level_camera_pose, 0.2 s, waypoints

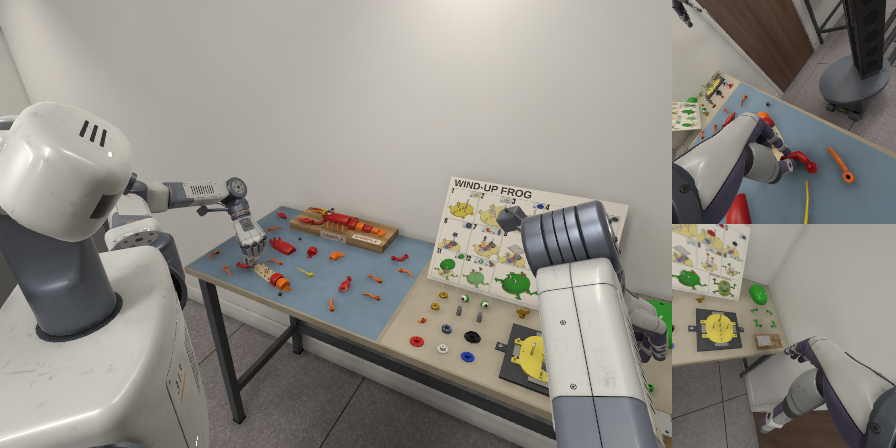R 314 396 364, 0 100 0, 96 0 29, 96, tips 15 -12 123, 21 106 124, 4 106 125, -13 107 122, -28 104 102. L -284 656 982, 0 100 -1, -56 1 83, 0, tips 15 -36 124, 16 -54 126, 7 -45 65, -10 -43 57, -22 -41 53. Base. Camera 685, -2 48 88, 100 3 0
R578599341500600500596500529096t500500500i500500500m500500500r500500500l500500500 L429664495500600499444501583000t500500500i500500500m500500500r500500500l500500500 B500500500

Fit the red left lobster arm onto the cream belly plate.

L429664496500600499444501583000t501493498i501507498l501501500
